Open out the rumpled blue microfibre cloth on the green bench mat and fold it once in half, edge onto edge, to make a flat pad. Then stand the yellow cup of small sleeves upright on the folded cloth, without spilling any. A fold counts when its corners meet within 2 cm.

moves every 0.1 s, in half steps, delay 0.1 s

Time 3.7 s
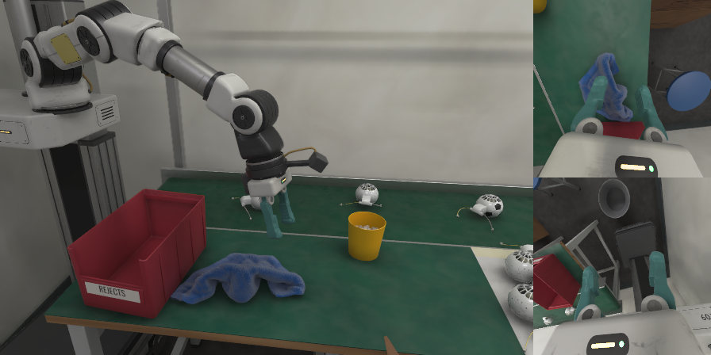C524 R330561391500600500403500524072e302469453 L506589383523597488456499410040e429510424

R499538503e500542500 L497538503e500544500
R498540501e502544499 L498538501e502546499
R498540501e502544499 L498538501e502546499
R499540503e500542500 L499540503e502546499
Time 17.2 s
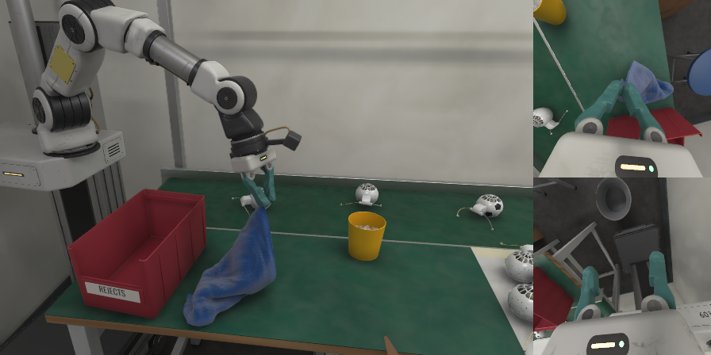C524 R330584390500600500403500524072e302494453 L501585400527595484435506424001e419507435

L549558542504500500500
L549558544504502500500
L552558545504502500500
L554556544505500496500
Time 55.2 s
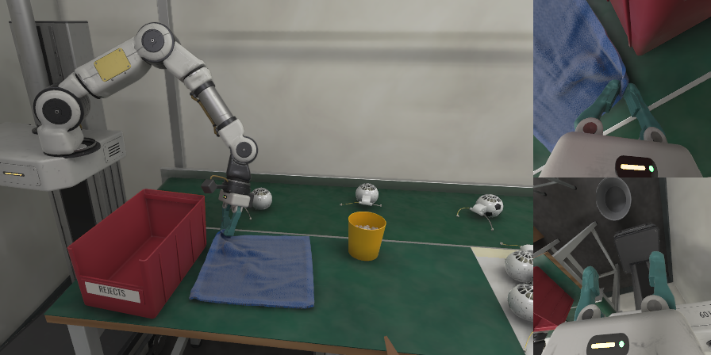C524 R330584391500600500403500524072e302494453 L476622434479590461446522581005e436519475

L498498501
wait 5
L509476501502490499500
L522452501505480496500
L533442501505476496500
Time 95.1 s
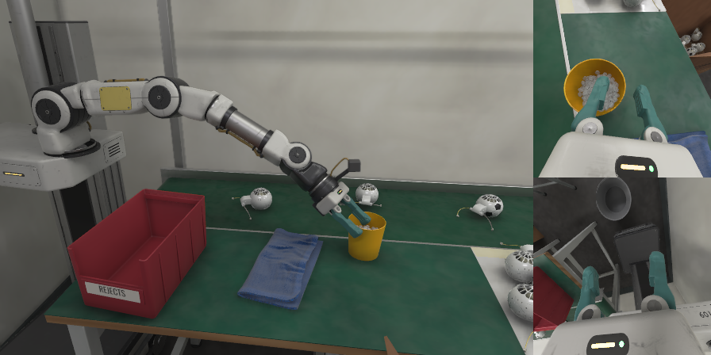C524 R330584391500600500403500524072e302494453 L551606414569561461446509417036e444546453

L505506496
hold
L496496502
hold
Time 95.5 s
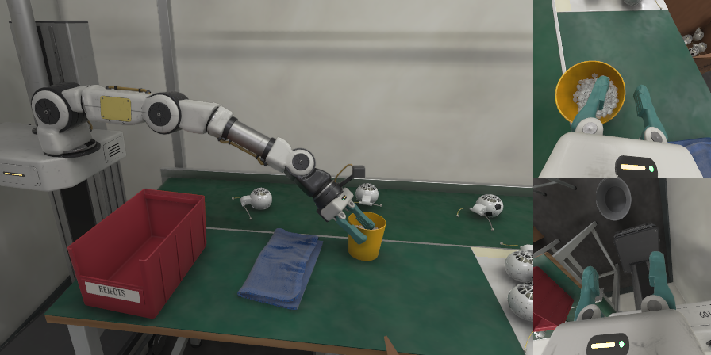C524 R330584391500600500403500524072e302494453 L553608412569561461446509417036e444552451

L497498503500500500464
hold
hold
hold
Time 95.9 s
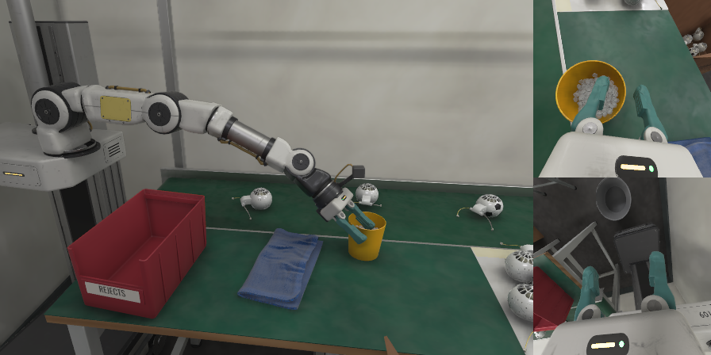C524 R330584391500600500403500524072e302494453 L553609412569561461446509417036e444552451

L496496502
hold
hold
hold
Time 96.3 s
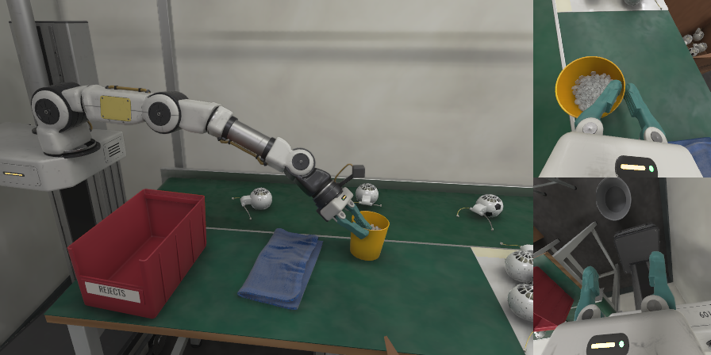C524 R330584391500600500403500524072e302494453 L553608412569561462446509417003e444552451

hold
hold
hold
hold
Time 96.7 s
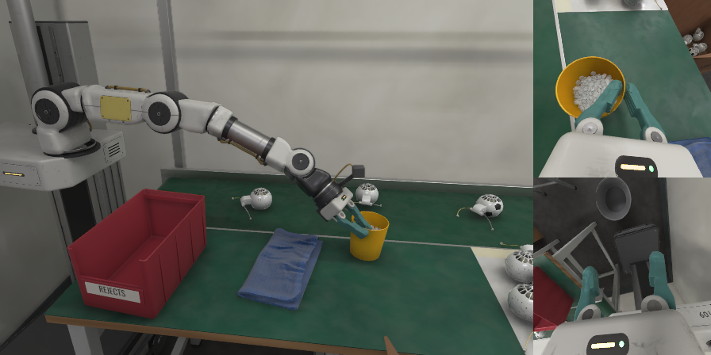C524 R330584391500600500403500524072e302494453 L553608412569561462446509417002e444552451

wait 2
L491478499
L484458498499498498500
L477446497499496498500
L466452493499496498500
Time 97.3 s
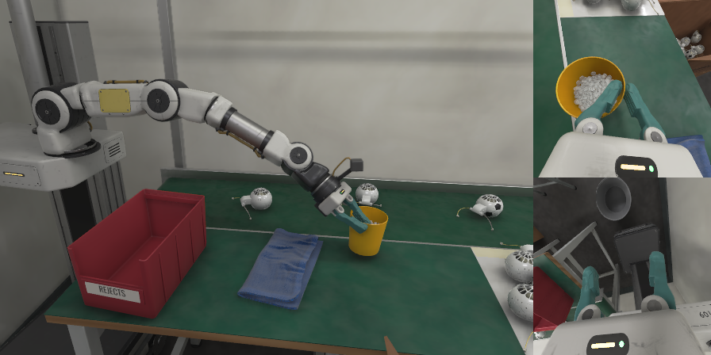C524 R330584391500600500403500524072e302494453 L551603412570560462447509416002e444545452

L452464484499488498500
L437478479499480498500
L427488477499478498500
L420494476499476498500e462440462
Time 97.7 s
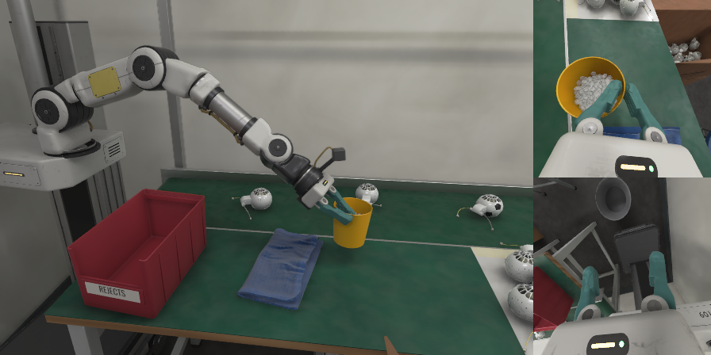C524 R330584391500600500403500524072e302494453 L540597408574559469455509411003e440529451

L420498476500476500500e460452456
L420500476500476500500e457460451
L423500477499476498500e456468449
L425500478499478498500e459474455
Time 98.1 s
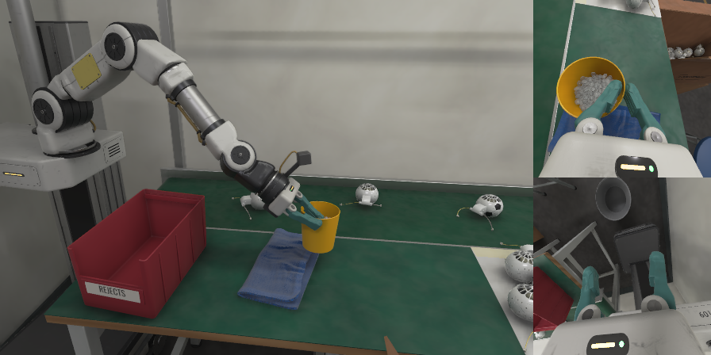C524 R330584391500600500403500524072e302494453 L524597403579558481471509405003e431517443

L438504483500482500500e470486465
L452510486500486500500e483496475
L468520492500490500500
L478522494500494500500
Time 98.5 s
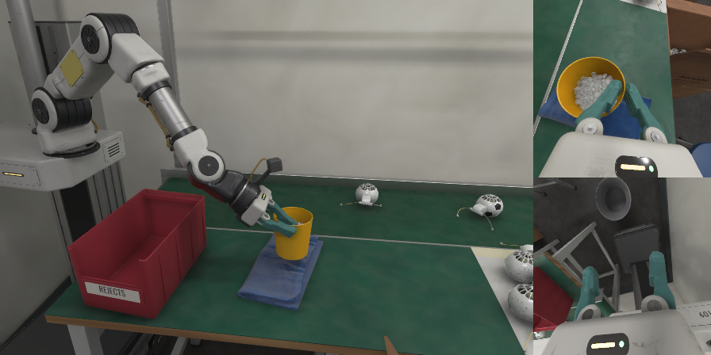C524 R330584391500600500403500524072e302494453 L512599399581558491483509402003e424513435

L487514499500496500500
L494504501
hold
hold
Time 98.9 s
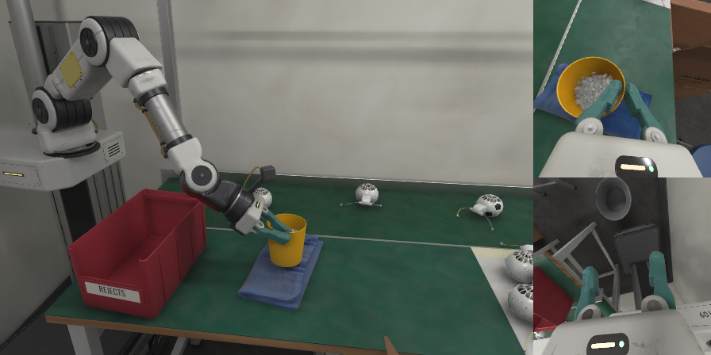C524 R330584391500600500403500524072e302494453 L510602398581558493485509402002e425514434

hold
L498496501
L499502503
L499510503502500499500
L500518504504500500500
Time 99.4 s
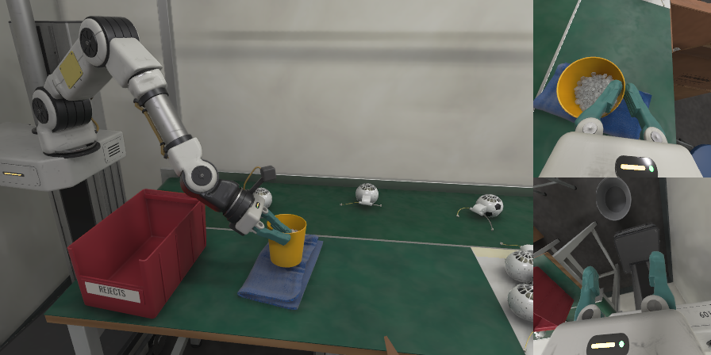C524 R330584391500600500403500524072e302494453 L510602398581558493485509402002e425514434

L500522504504500500500
L500516504
L499506503
hold
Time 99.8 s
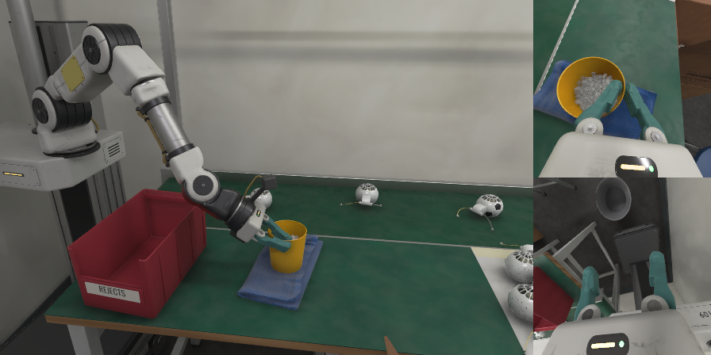C524 R330584390500600500403500524072e302494453 L511606399581558494485512402002e426517433

hold
hold
L499498503500500500530
hold
hold
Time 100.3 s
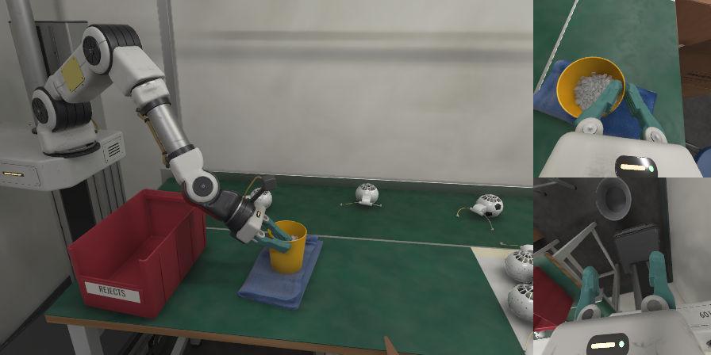C524 R330584391500600500403500524072e302494453 L510606398581558494485512402002e426517433

hold
hold
hold
hold
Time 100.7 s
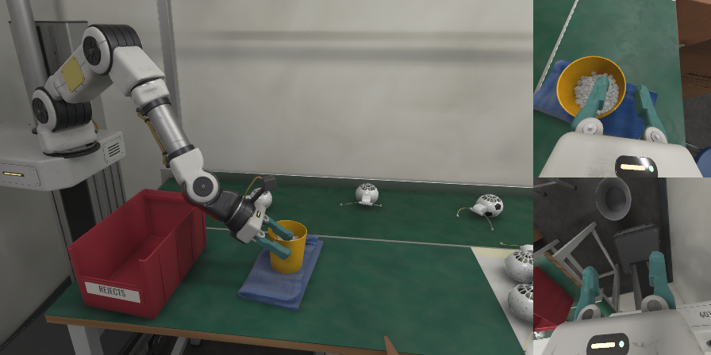C524 R330584391500600500403500524072e302494453 L510607399581558494485512402036e426518433

hold
L499498503
hold
L499496503
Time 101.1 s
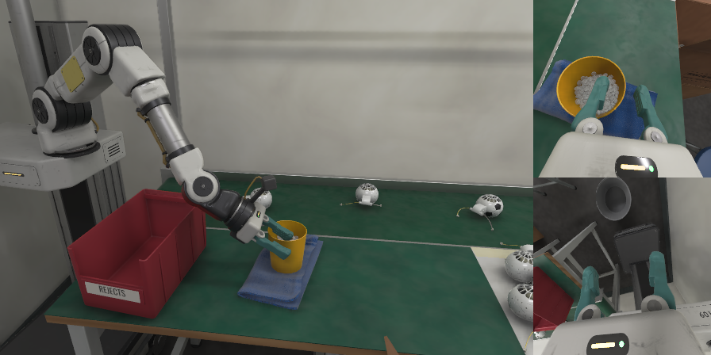C524 R330584391500600500403500524072e302494453 L510607399581558494485512402036e426518433

L494482502
L490462502
L487450501
L487446499
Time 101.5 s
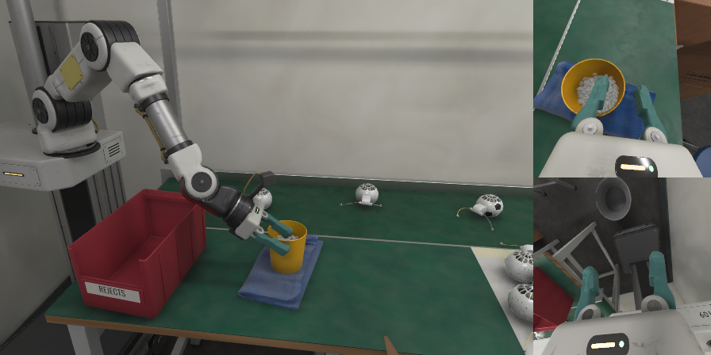C524 R330584390500600500403500524072e302494453 L510603399581558494485512402036e424515433

L478444490501500506500
L470442480501500513500
L461440469502500519500e476466519
L455436461503500523500
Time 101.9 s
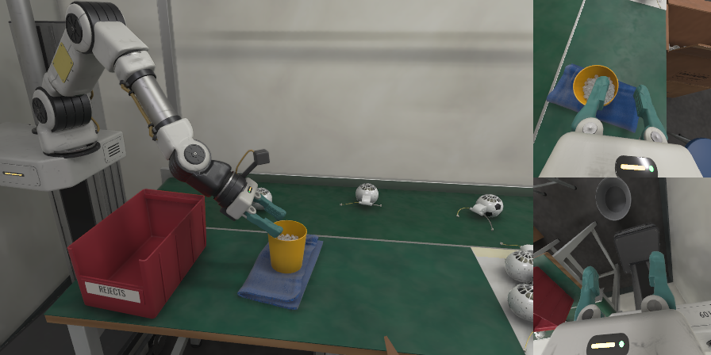C524 R330584391500600500403500524072e302494453 L505592396579561494484511402036e418507435

L452436460502500525500
L452438460502500525500
L458446463501502522500
L469460472501502517500
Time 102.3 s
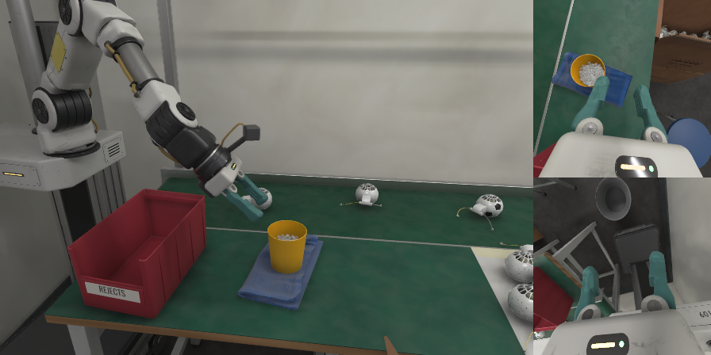C524 R330584391500600500403500524072e302494453 L496579388568574495482510402036e415501440

L481476486
L492490497
hold
hold
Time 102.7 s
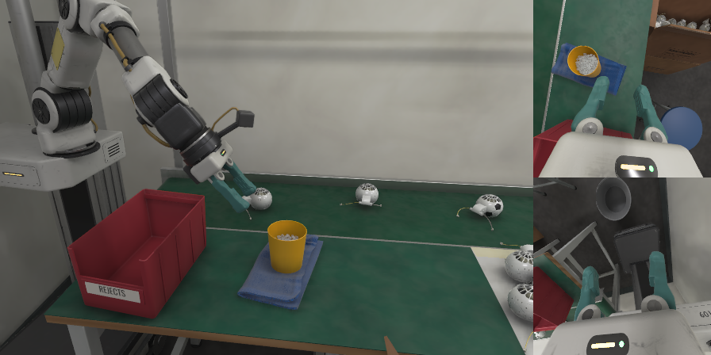C524 R330584391500600500403500524072e302494453 L492574384562578495481509402036e414500442

hold
hold
hold
L501496502
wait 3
L511520504499502507464
L522546506500506515500
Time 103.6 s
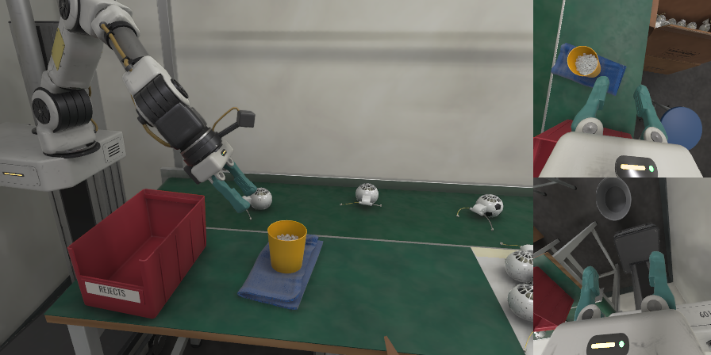C524 R330584391500600500403500524072e302494453 L492574384562578495481509402036e414500442

L534570509499510522500
L539582509498514525500
L543590510497514528500
L543588510497514528500
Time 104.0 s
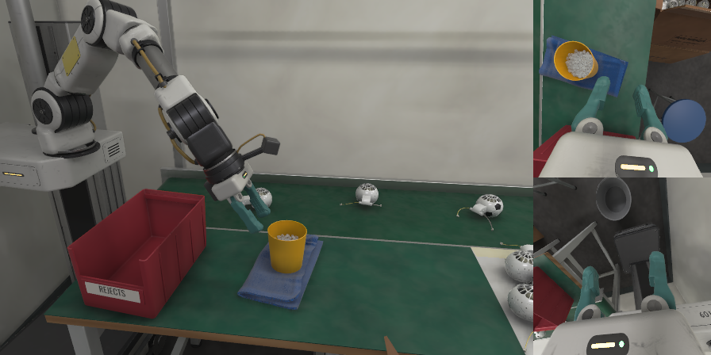C524 R330584391500600500403500524072e302494453 L498587385549587492473506404026e425509442

L541588509497514528500
L537586506496514526500
L529578503496512517500
L522566501499510507500
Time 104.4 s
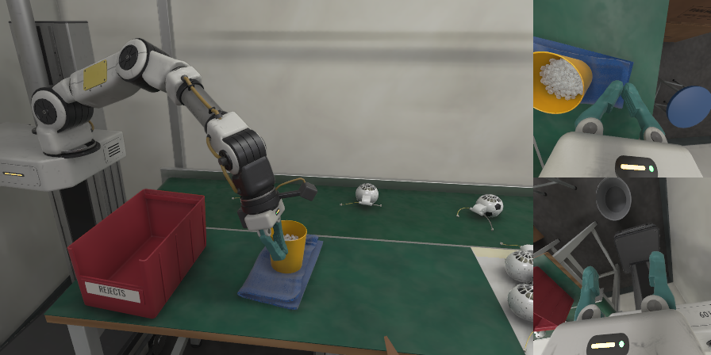C524 R330584391500600500403500524072e302494453 L508608386528595486463497407000e439534444

L514560496501510502500
L511554491501510497500
L510536487499506494500
L510520483497504493500
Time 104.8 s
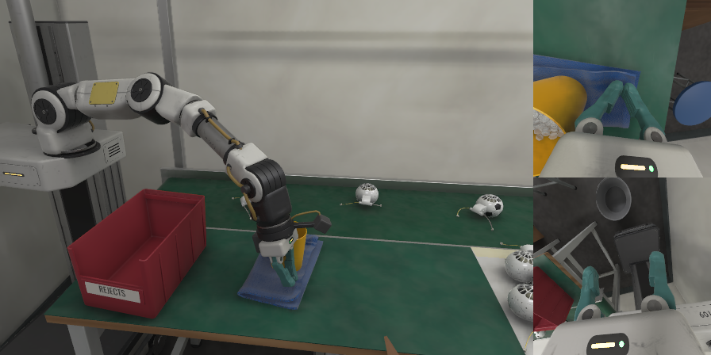C524 R330584391500600500403500524072e302494453 L511619385525595484457497410000e441544441

L510508478494502492500
L508504479494500492500
L506504482494500492500
L502508490495500493500
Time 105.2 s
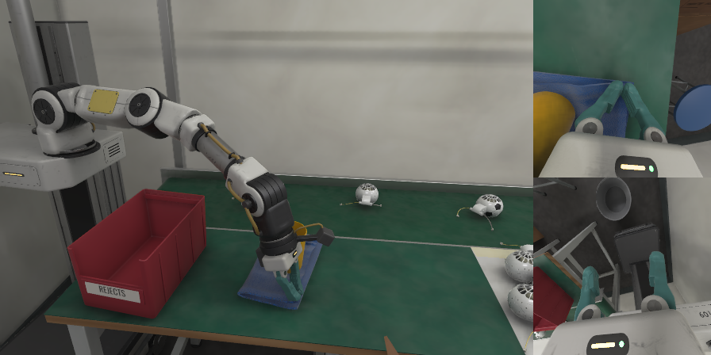C524 R330584391500600500403500524072e302494453 L514623380530594481456496410000e440550437

L500504496
hold
hold
hold
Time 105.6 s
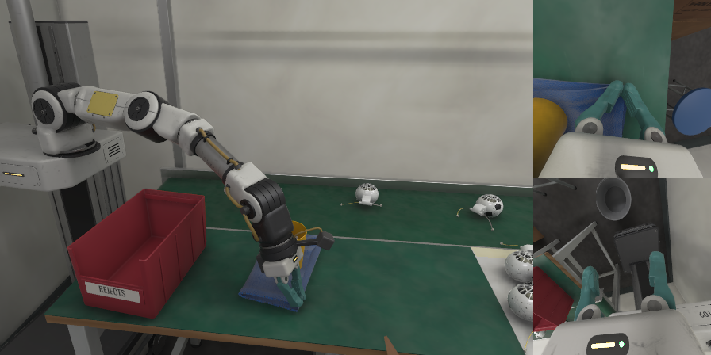C524 R330584391500600500403500524072e302494453 L514624379533592479456496410000e439551437

hold
hold
L496480502
L496464500
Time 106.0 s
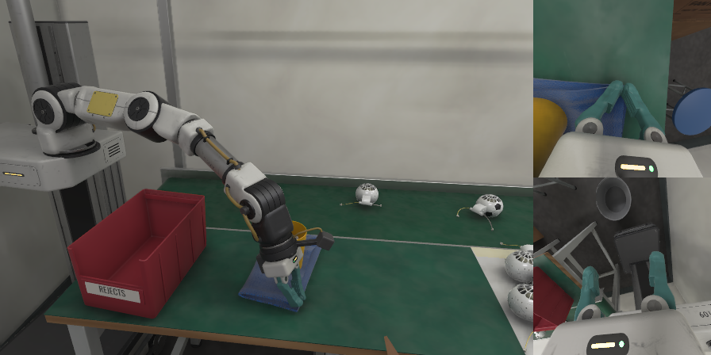C524 R330584391500600500403500524072e302494453 L514624379533592479456496410000e439551437

L496456500501500502500
L496454500
L496458500
L498464501
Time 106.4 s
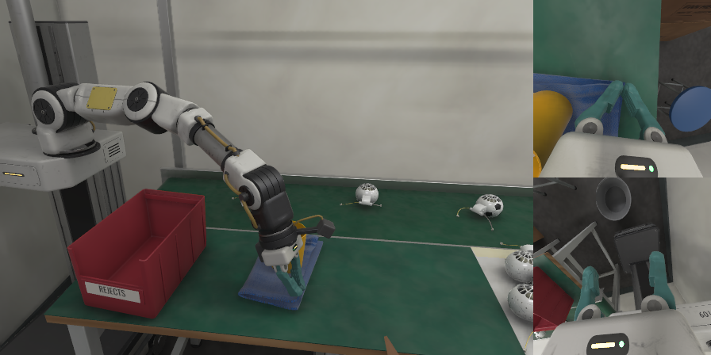C524 R330584391500600500403500524072e302494453 L514617378532593480456496410000e439546438

L498478501
hold
hold
hold
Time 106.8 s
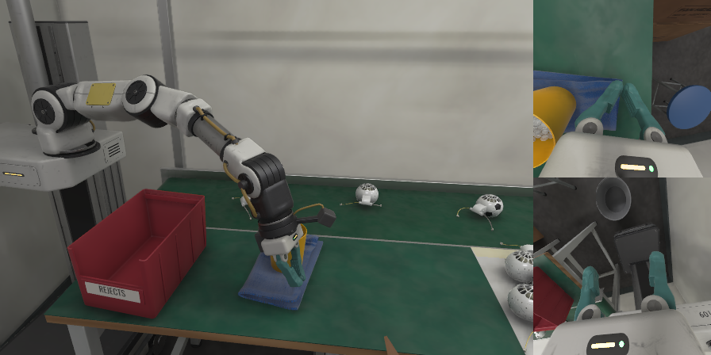C524 R330584391500600500403500524072e302494453 L514612378532593480456496410000e439544438

L486478502500498500540
L474456500500496500540
L462436499500494500540
L458428498500492500540
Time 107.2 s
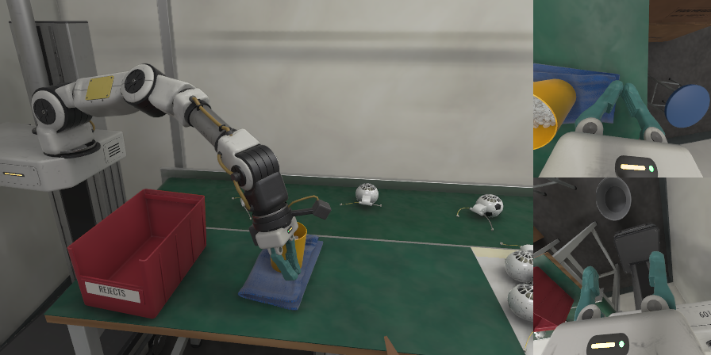C524 R330584391500600500403500524072e302494453 L511607377532593480457496410000e439538439

L455424497500490500540
L453424496501490502540
L453426496501490502535
L457428497500492500500
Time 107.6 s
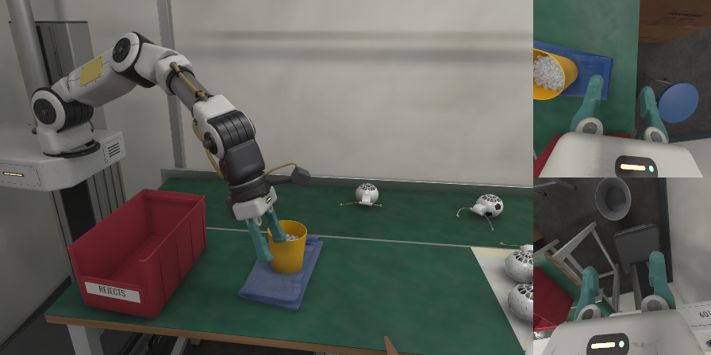C524 R330584391500600500403500524072e302494453 L501592376534593483464496407056e435524442

L464440498500492500500
L473454498
L485476500
hold
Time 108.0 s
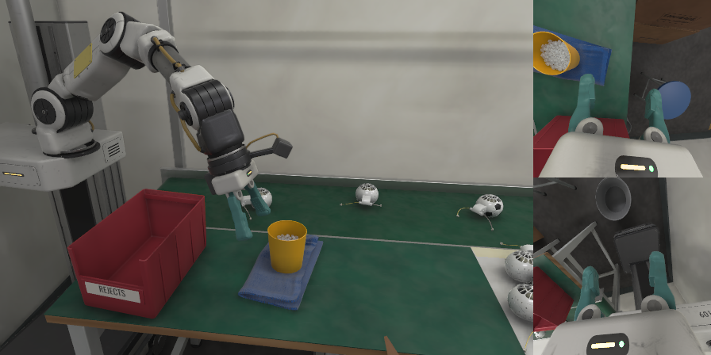C524 R330584391500600500403500524072e302494453 L495581375535592484468496405072e430514444

hold
L499496503
hold
hold
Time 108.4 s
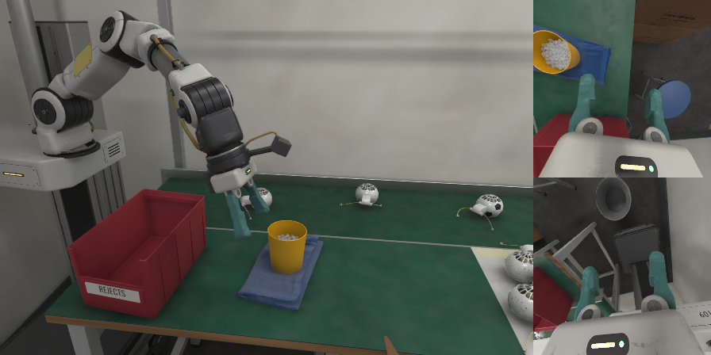C524 R330584391500600500403500524072e302494453 L495581375534593484468496405072e430514444

hold
L498496501
hold
hold
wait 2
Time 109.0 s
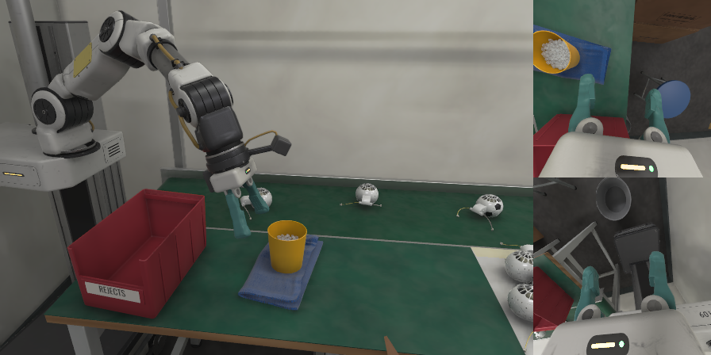C524 R330584391500600500403500524072e302494453 L495580375534593484468496405072e430514444

hold
hold
hold
hold
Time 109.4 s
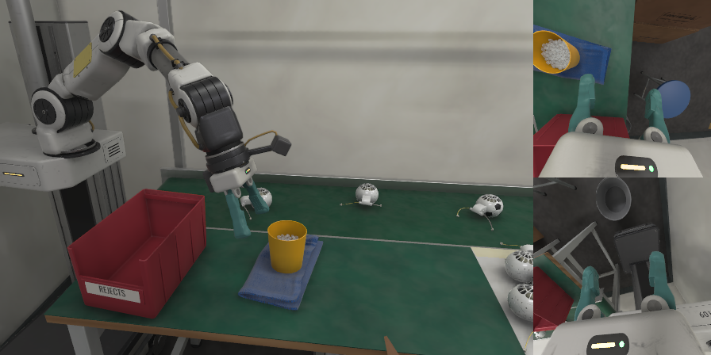C524 R330584391500600500403500524072e302494453 L495580375534593484468496405072e430514444

hold
hold
hold
hold
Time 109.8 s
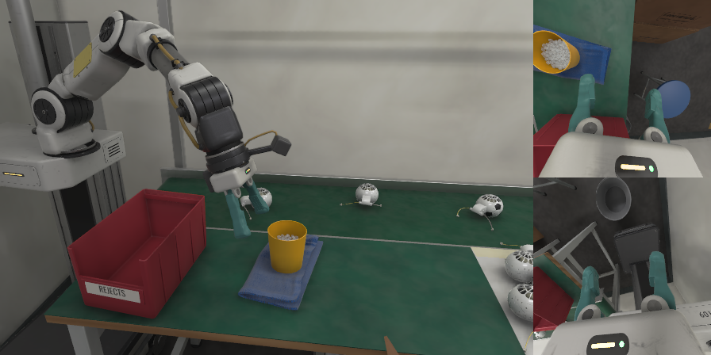C524 R330584391500600500403500524072e302494453 L495580375534593484468496405072e430514444

done
